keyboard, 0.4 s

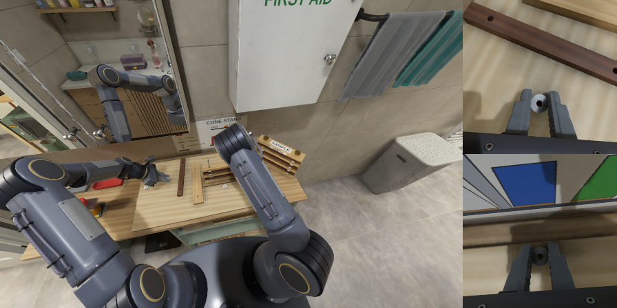R 4 710 631, -8 91 41, 98 0 20, 18. L -342 711 433, 52 82 26, 45 0 -89, 18. Base. Camera 743, 0 76 65, 100 0 0

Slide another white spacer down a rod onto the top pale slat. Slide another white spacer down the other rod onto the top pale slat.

R> a4 r42 s21 q4 x7 L> d24 r37 s5 q1 x8
